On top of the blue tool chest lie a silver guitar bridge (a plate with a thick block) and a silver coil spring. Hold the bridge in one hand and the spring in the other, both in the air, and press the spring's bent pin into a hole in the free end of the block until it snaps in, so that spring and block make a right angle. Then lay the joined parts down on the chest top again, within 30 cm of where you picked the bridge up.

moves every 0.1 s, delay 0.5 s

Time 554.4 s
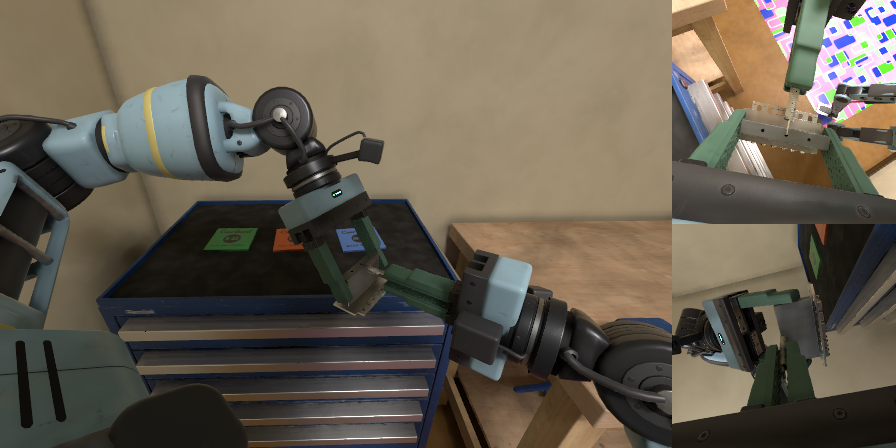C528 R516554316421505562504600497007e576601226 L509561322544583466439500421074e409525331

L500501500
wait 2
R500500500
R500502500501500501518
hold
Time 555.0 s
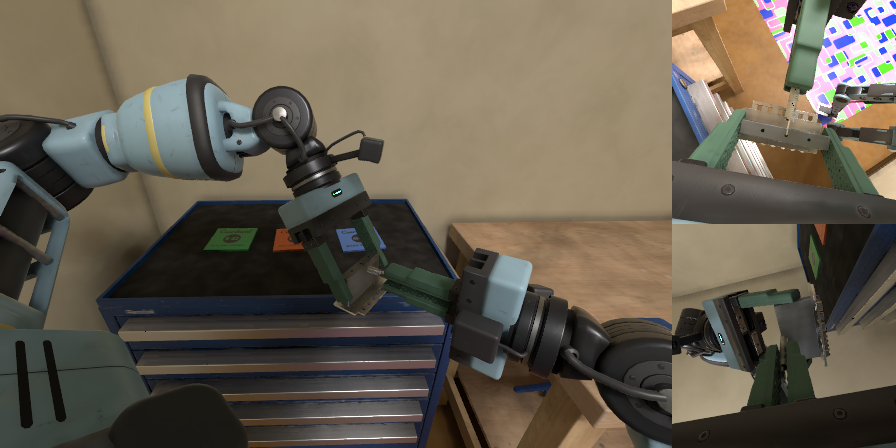C528 R516554316422506562505600496007e577600226 L509560322544583466439500421074e409525331

hold
hold
R501501499
R504501497 L497499502
R509500493 L493499506
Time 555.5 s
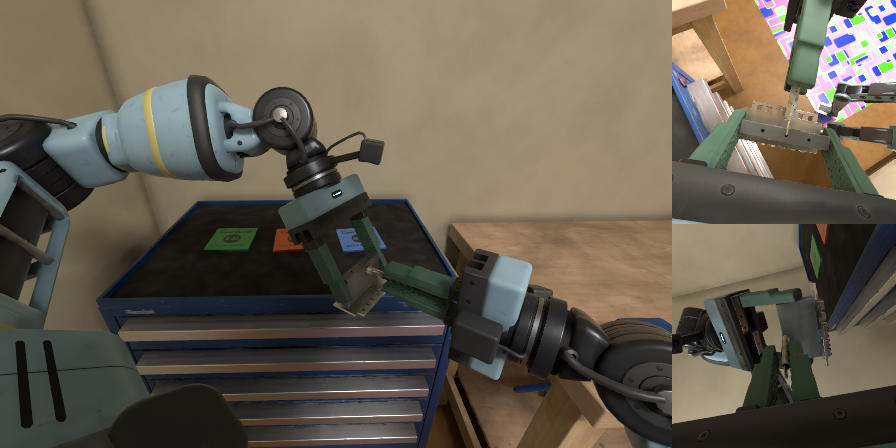C528 R516554316422505562504600497020e576600226 L509561322543583466439500421074e409525331

R518499486 L485500511
R525499481 L480500515
R523499482 L480500516500498500500
R517499487 L483500514500496500500
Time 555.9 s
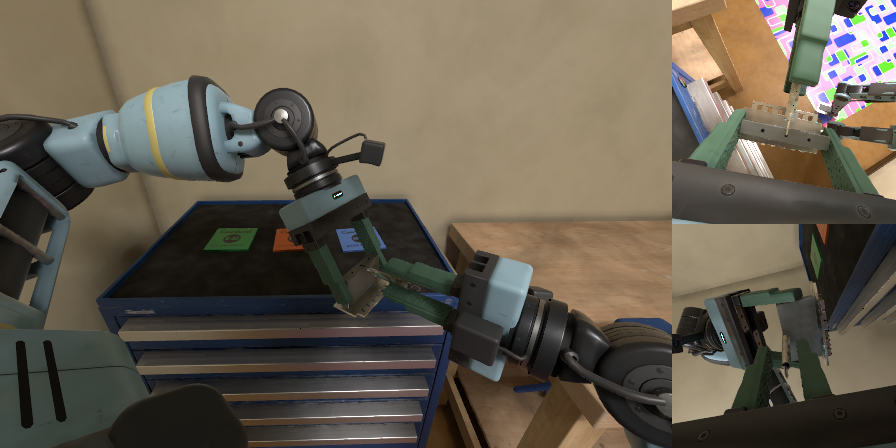C528 R516554315421505562504600497025e576601226 L509561322543583466439500421074e410525331

R509499494 L487502512500492501500
L490502510500487501500
R500500500 L491502510500484501500
L491502511499483501500
